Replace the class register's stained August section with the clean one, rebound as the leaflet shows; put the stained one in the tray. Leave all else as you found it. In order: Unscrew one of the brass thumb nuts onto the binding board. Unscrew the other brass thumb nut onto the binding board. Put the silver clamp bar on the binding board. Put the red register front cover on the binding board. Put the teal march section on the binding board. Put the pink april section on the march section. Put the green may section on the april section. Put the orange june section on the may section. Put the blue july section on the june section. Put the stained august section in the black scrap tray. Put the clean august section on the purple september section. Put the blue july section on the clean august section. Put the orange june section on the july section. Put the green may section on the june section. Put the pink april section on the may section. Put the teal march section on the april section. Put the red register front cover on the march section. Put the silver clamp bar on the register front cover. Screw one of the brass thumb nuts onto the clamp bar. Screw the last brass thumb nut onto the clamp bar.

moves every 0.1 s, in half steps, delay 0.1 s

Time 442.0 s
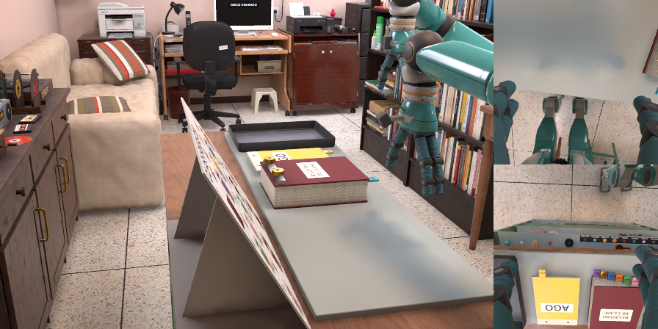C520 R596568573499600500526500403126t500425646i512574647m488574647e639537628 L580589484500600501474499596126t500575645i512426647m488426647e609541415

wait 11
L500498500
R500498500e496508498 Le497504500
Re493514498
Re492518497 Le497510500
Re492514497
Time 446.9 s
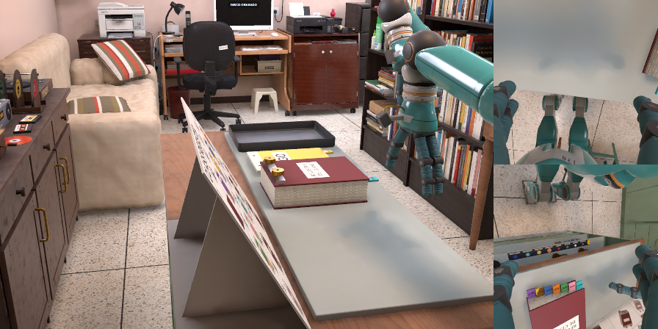C520 R602569546519583448514446417126t500425646i512574647m488574647e634552628 L580589484500600501474499597126t500575645i512426647m488426647e607549416

R504476451464510478500e496520504
R503472452464510475500e494518503
R500466452465512473500e491522502
R494460454463514471500e489520499
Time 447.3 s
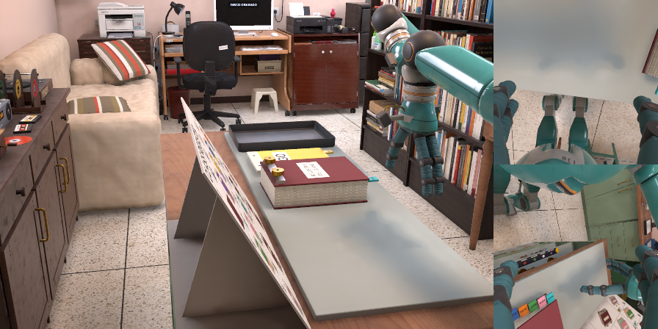C520 R603563535527563427498425434126t500425646i512574647m488574647e633556629 L580589484500600501474499596126t500575645i512426647m488426647e607549416

R488456457463516468500e490520501
R484456461465516467500e490520501
R478454463465516464500e489520499
R471454467467518460500e489520499
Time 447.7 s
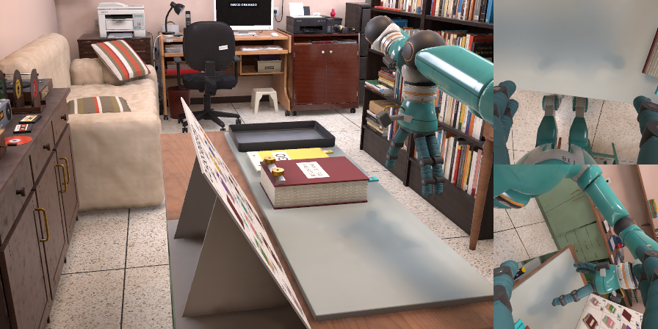C520 R601553525530534411472414458126t500425646i512574647m488574647e630560629 L580589484500600501474499596126t500575645i512426647m488426647e607549416

R462454473467520457500e483524496
R455456476468520456500e485522498
R447462477471520453500e482518495
R439468480471520450500e481516493
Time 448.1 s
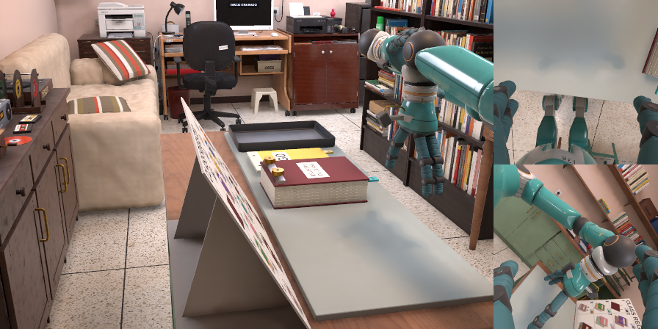C520 R592542518522502403441421485126t500425646i512574647m488574647e627565628 L580589484500600501474499596126t500575645i512426647m488426647e607549416

R433474482474520448500e479522495
R427484485476520446500e478520493
R423496486480520445500e481514493
R420508486483520442500e479514492
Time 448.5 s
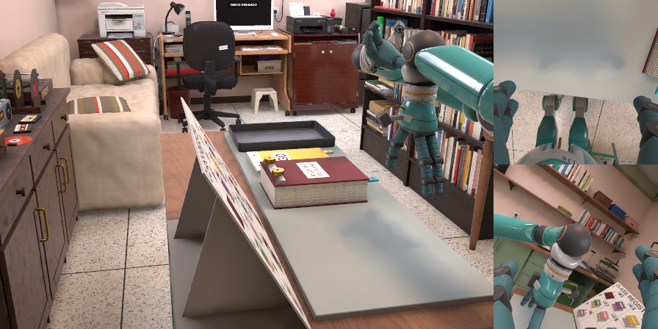C520 R577535514504477403414449508126t500425646i512574647m488574647e622568626 L580589484500600501474499596126t500575645i512426647m488426647e607549416

R419518484486520440500e476518492
R420532486489520440500
R423546483493518439500
R427560482498518438500
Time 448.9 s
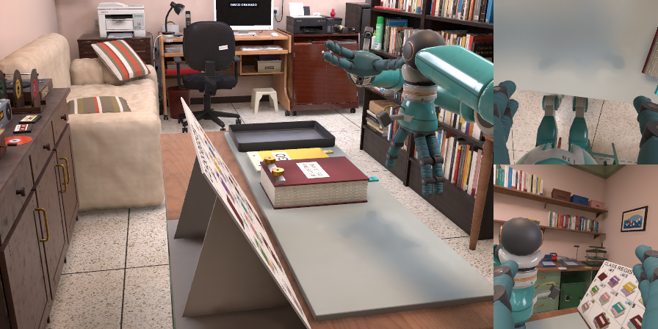C520 R559539511478471407403493525126t500425646i512574647m488574647e616571624 L580589484500600501474499596126t500575645i512426647m488426647e607549416

R434570481500518438500
R442582480503518438500
R450590480506516438500
R457592482508516437500e472494484
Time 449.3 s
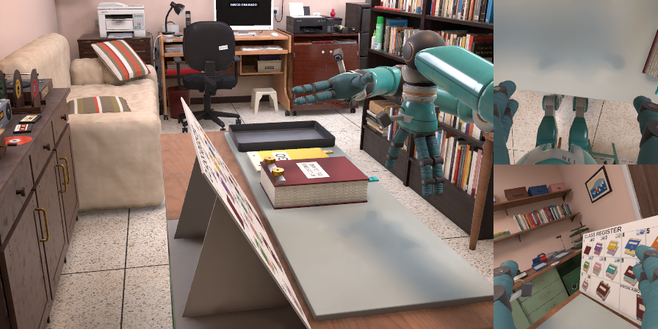C520 R544554507456486411415538537126t500425646i512574647m488574647e611572621 L580589484500600501474499597126t500575645i512426647m488426647e607549416

R463580480506514438500e466510477
R466554468499510442500
R472526448493502447500
R484502426491494454500e431548435
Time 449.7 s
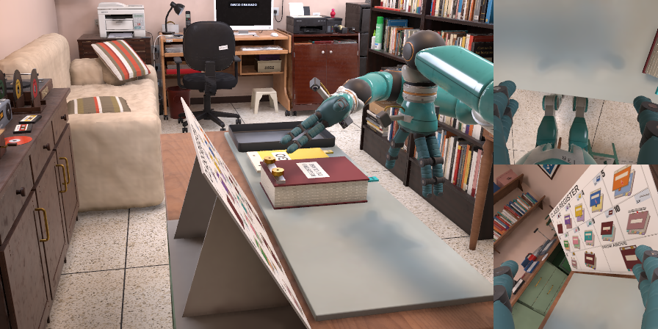C520 R535572502447511416444570544126t500425646i512574647m488574647e602575616 L580589484500600501474499597126t500575645i512426647m488426647e607549416

R499492412492488461500e429554421
R508498407498484464500e432542413
R512512403509482468500e437524409
R515530406520482471500e443504406
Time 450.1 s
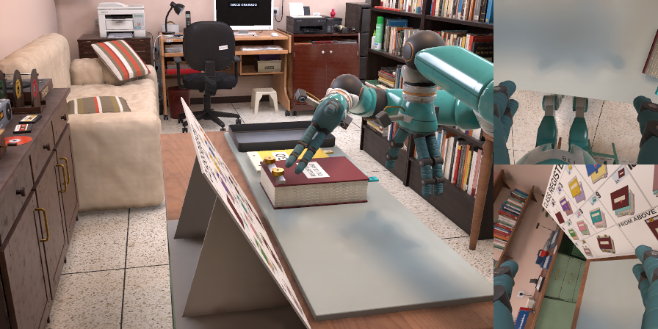C520 R534572484460522411466587537126t500425646i512574647m488574647e587585599 L580589484500600501474499597126t500575645i512426647m488426647e607549416

R513548419528484475500e452482414
R512554435535486479500e461466424
R511552450538486482500e468456429
R512548460538488485500e476452438
